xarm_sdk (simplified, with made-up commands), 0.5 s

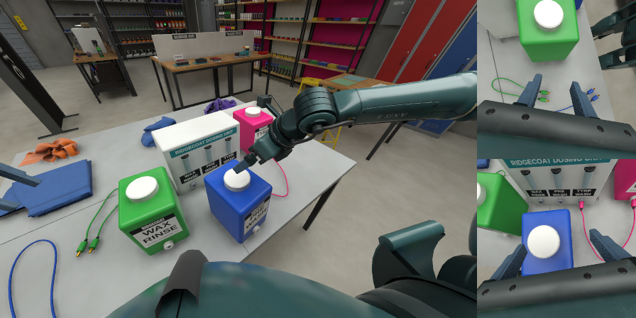R 424 -140 294, 46 34 -82, 60 -80 0, 110. L 414 363 315, -3 -52 -85, -100 6 -1, 50. Base. Head -15 42. Camera 110 -21 586, 72 -19 -67, -25 -97 0
right.set_servo_cartesian([423.9, -140.1, 293.6, -179.9, -35.2, 36.5])
right.set_gripper_position(850)
left.set_servo_cartesian([414.1, 362.9, 315.4, -179.6, -31.5, -93.7])
left.set_gripper_position(388)
base.move(0.0, 0.0, 0.0)
head.move(-14.7, 41.9)

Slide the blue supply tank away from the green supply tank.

right.set_servo_cartesian([424.2, -140.2, 293.4, -179.9, -35.2, 36.5])
left.set_servo_cartesian([414.2, 362.8, 315.3, -179.6, -31.5, -93.7])
base.move(-7.2, 38.2, -0.7)
